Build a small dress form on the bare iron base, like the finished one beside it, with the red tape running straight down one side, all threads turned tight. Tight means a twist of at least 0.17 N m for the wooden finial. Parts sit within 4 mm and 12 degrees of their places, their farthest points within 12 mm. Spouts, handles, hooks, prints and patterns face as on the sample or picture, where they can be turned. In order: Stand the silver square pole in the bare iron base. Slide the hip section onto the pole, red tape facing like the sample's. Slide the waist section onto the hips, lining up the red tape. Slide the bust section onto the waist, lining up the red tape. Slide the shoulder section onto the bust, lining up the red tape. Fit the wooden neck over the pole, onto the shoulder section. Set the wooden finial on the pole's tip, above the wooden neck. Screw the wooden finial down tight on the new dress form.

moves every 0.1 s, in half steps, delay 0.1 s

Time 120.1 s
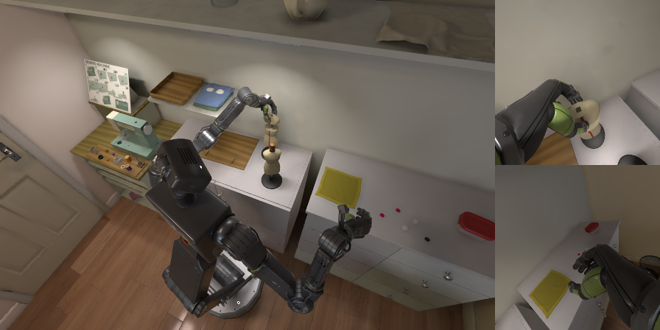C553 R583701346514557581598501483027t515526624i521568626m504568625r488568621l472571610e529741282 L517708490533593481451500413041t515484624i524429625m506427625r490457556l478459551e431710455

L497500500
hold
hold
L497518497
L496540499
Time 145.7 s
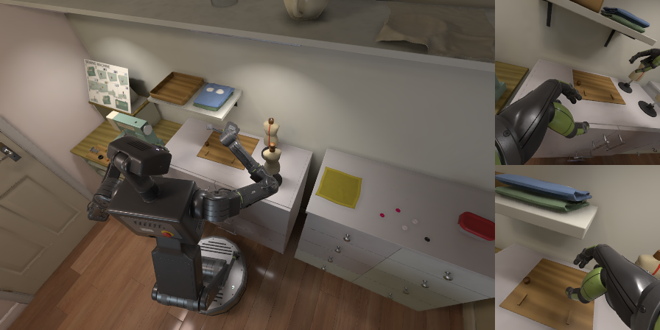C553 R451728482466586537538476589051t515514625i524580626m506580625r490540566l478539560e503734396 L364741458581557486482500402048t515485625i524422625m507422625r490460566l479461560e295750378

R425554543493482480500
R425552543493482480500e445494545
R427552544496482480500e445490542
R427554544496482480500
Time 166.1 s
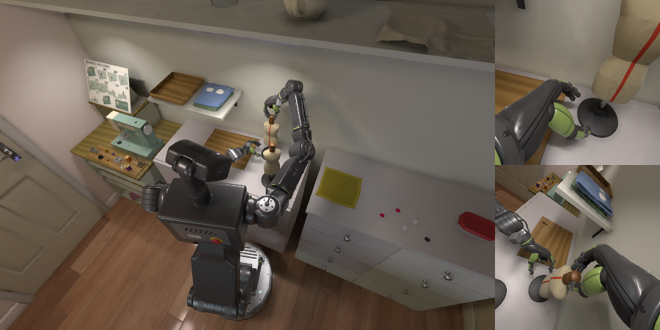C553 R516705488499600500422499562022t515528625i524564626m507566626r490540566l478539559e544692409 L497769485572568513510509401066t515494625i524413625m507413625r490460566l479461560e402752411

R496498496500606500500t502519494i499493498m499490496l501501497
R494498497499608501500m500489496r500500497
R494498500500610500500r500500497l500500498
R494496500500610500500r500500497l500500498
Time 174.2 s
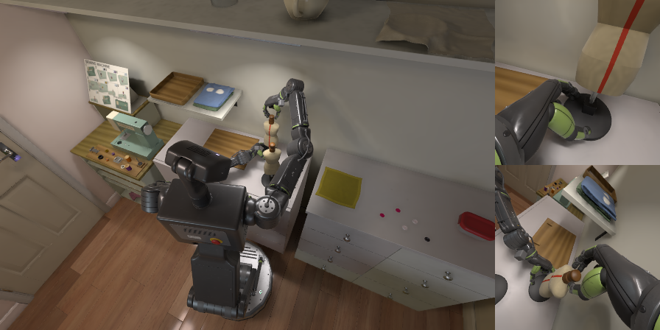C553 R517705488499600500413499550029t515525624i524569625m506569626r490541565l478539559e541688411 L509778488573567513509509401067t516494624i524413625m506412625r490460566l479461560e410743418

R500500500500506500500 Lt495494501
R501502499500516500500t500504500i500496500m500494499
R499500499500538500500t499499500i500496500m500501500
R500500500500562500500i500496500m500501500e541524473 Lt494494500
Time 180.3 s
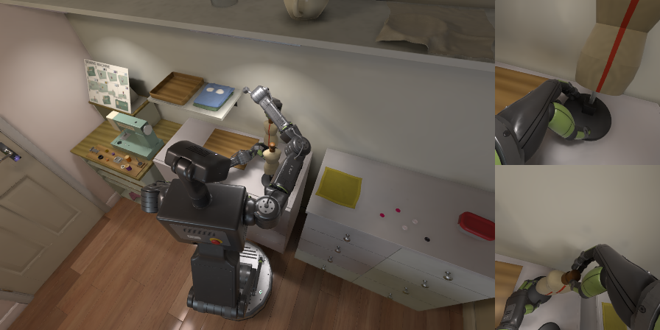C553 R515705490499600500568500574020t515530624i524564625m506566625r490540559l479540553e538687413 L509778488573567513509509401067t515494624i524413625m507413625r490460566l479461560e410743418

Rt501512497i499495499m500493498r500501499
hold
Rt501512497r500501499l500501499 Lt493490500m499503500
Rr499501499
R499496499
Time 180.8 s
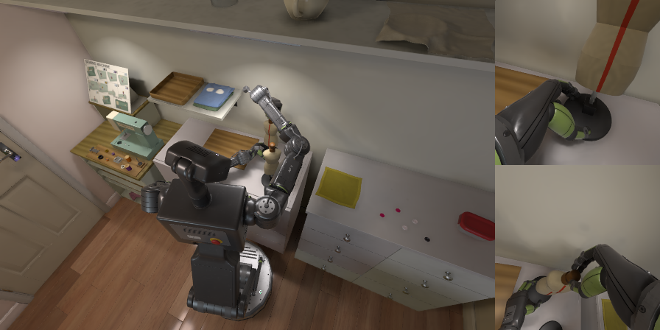C553 R515705490499600500569500572020t515530624i524564625m507566625r490541557l478541551e538687413 L509778488573567513510509401067t515494624i524413625m507413625r490460566l479461560e410743418

hold
Lm498504500
hold
hold
R500498500500484500500t501506499i499497500m500496499e514496494 Lt494490499
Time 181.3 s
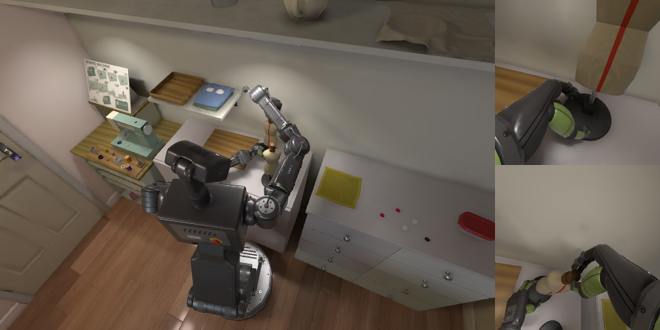C553 R515705490499600500569500572020t515530624i524564625m507566625r490542556l478542551e538687413 L509778488573567513509509401066t515494625i524413625m506412625r490460566l479461560e410743419

R501498499500464500500t499500500i500499500m500499500 Le506498500
R504498498500432500500t500498500i500502500m500502500
R504502496499404501500t500497500i500504500m500504500
R504498496499390501500i500504500e551518468 Lm499504501
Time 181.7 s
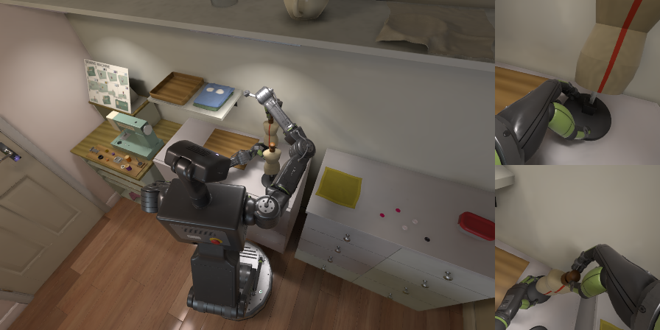C553 R515705490500600500538500592024t515528625i524566626m507567626r490542556l478542551e543688410 L509778488573567513509509401066t515494624i524413625m506412625r490460566l479461560e410743419

R506502497500388500500t500498500i500502500r500499502l500499501
R504502498501390501500t500498500r500498503 Lm499505501
R501500499500396503500r500499506l501498505 Lt495491500
R501498499500402503500m500499500l501499503
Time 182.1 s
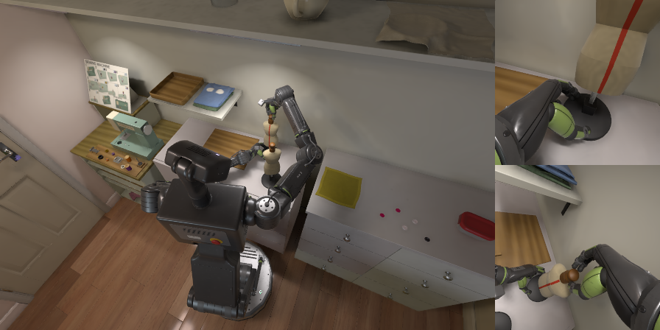C553 R517705489500600500460500592029t515525624i524569626m507570626r490540558l478541552e550692405 L509778488573567513509509401066t515494624i524413625m506412625r490460566l479461560e410742419

R501500499500410500500r500500503l501499506
R501500499501424499500r500500502 Lt495490500m499504500
R500498497501454499500r500500502l500500504
R501498499500482500500r500500502l500500502
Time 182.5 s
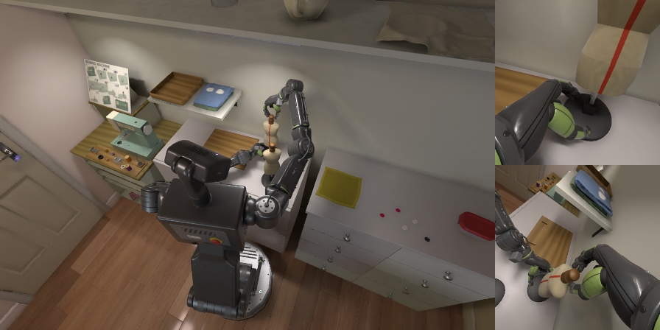C553 R517705489499600500415499552029t515525624i524569626m507569626r490540563l479539558e542687411 L509778488573567513509509401067t515494624i524413625m506413625r490460566l479461560e410742419

Rr500500502
Rr500500502
hold
R500500500501502499500t500506500i500494500m500494500
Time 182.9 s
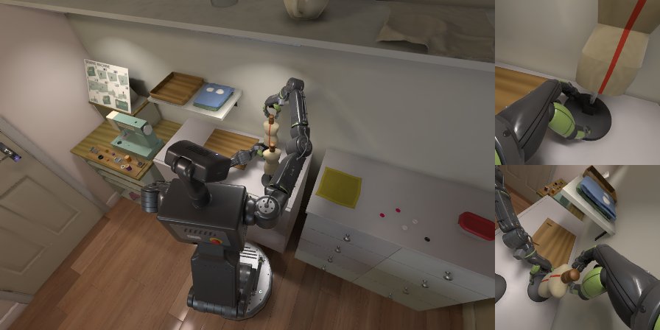C553 R517705489499600500413499549029t515525624i524569626m507569626r490540566l478539560e540686412 L509778488573567513509509401066t515494625i524413625m506412625r490460566l479461560e410742419

R497500500500506500500 Lt495490499
R497500500500514500500i500494500m500494500
R497500500500536500500t501504499i499497499m500498499
R497502500500560500500t502512497i499495498m499495497r500500498l501500498
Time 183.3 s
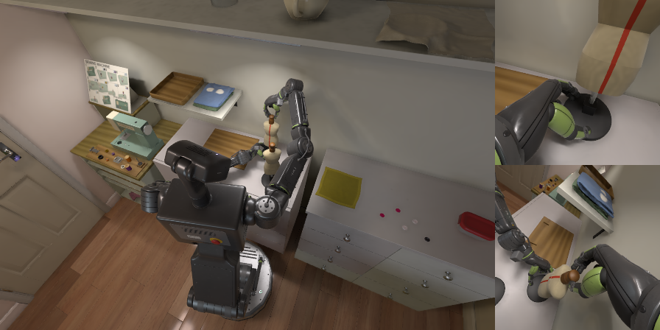C553 R516705489500600500417500556022t514527625i524564626m507564626r490540566l478539560e541687411 L509778488573567513509509401066t515494624i524413625m506412625r490460566l479461560e410742419

R499502499500582500500t502519494i498492497m499493496r500500497e548520468
R497500500500596500500t502519494i499491497m499492496r500500497l501500497
R497500500500604500500t502519494i499490497m500492497r500500497
R496500502500604500500r500500497l501500497 Lt495490500
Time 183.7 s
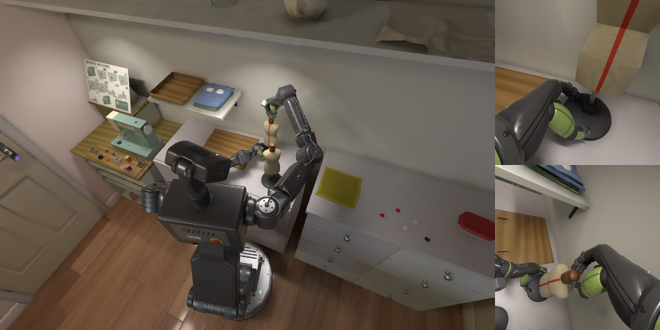C553 R516705489500600500466500594019t514530624i524564625m506563625r490540563l479539557e550691405 L509778488573567513509509401066t515494624i524413625m507412625r490460566l479461560e410743419

R494498503500604500500r500500497 Lm498505500
R496498504500604500500t503518494i498490497m500491497r500500497l500500498
R497498503501604499500r500501497l500500498
R496498502501594499500
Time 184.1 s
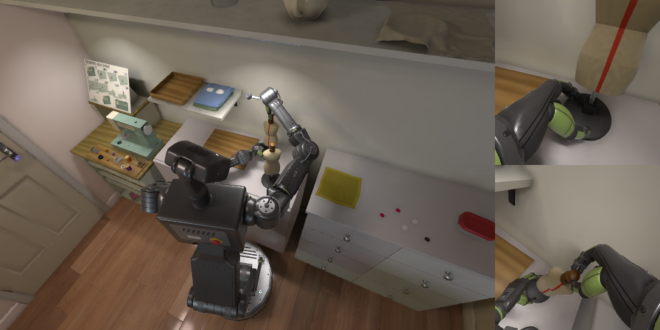C553 R516705489499600500541500591019t514530624i524564625m506563625r490540559l479539554e546689408 L509778488573567513509509401066t515494624i524413625m506412625r490460566l479461560e410742419

R497498500500558500500r500501498l500501498e457484523
hold
hold
R500498497500500500500r500501499l500501499
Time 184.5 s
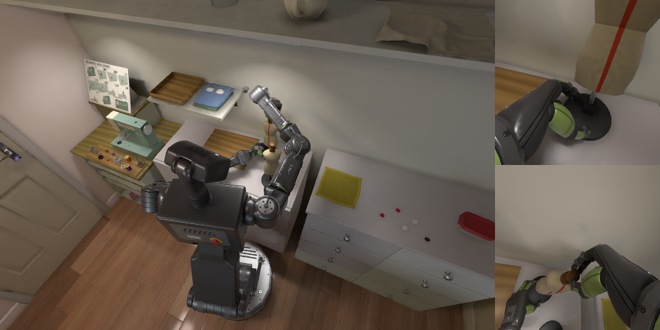C553 R515705490500600500570500572019t514530624i524564625m507563625r490541557l479540552e538686413 L509778488573567513509509401066t515494624i524413625m506412625r490460566l479461560e410743419

Lm499505500
hold
R500498500500496500500t502513497i499493498m499494498
R500498500500484500500t501504499i500498499m500498499
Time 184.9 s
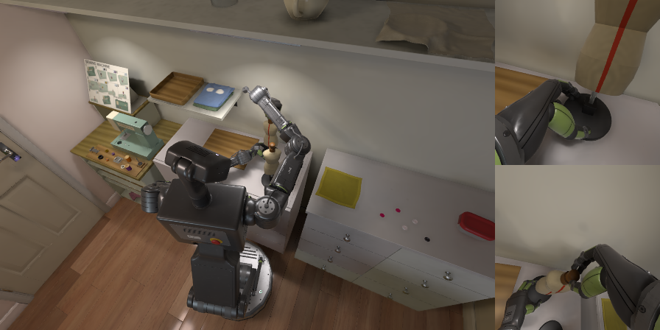C553 R515705490500600500570500572019t514530624i524564625m507563625r490542556l478541551e538686413 L509778488573567513509509401066t515494624i524413625m506412625r490460566l479461560e410743419

R501498499499462501500t500499500i500501500m500501500
R504500498499430501500t500497500i500503500m500504500
R504500498499402501500t500496500i500504500m500504500e557518465 Lm498506500
R503500497500388500500
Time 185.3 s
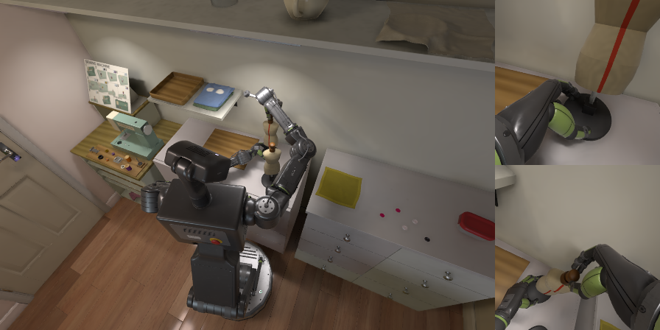C553 R515705489500600499528501596026t515526624i525567625m506567625r490542556l478541551e547689408 L509778488573567513509509401066t515494624i524413625m506412625r490460566l479461560e410742419

R503498497501388501500t500499500m500503500r500499502l500499501
R501502499500392503500i499501500r500497503
R501498501500396503500i499500500m500501500r500499506l501499505 Lt496490500
R500500500501404501500r500500504
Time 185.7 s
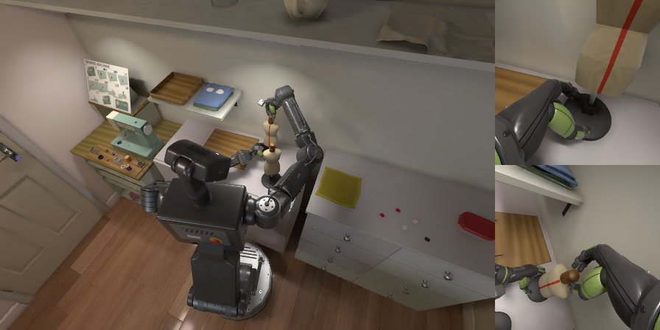C553 R516705489499600500459500591030t515525624i524569625m506569625r490540559l478540552e550691405 L509778488573567513509509401066t515494624i524413625m506412625r490460566l479461560e410742419

R500498500500414500500r500500503
R501498499500426500500t500499500r500500502l500500502
R499498499500454500500r500500502
Rr500500502l500500502
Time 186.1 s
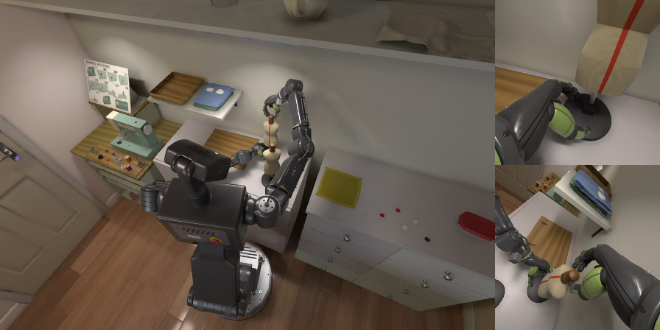C553 R516705489499600500415499553030t515525624i524569625m506569625r490540563l479540557e542687411 L509778488573567513509509401066t515494625i524413625m506413625r490460566l479461560e410742419

R501498499501498499500r500500502 Lm499505500
Rl500500502
R501500499
hold
